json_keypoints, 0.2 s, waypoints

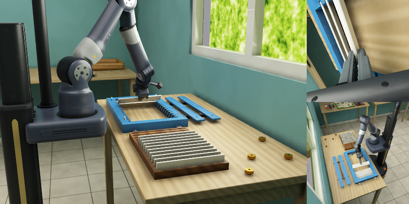R 396 299 55, 6 70 -71, -1 -71 -70, 5. Base. Camera 4 -1312 448, 27 93 -24, 96 -28 0
{"arm": {"points": [389.5, 214.6, 140.2, 396.5, 307.8, 63.8, 396.2, 290.0, 46.2]}, "base": [0.0, 0.0, 0.000]}

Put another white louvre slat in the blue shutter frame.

{"arm": {"points": [390.0, 217.1, 137.5, 396.5, 308.5, 59.4, 396.4, 294.3, 45.3]}, "base": [0.2, 0.0, 0.000]}
